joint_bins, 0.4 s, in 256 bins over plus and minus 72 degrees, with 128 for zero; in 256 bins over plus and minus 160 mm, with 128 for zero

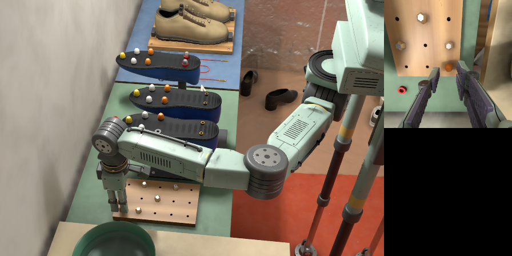R joints -68 96 90 83 -96 -90 -16, 750 260 818, 0 0 -100, -1 100 0, 30. Torso joints 599. Base. Camera 467 1027 1869, 9 -71 -70, -99 -12 0

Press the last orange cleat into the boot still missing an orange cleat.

128 126 129 129 130 130 128 64 128 128 128 128
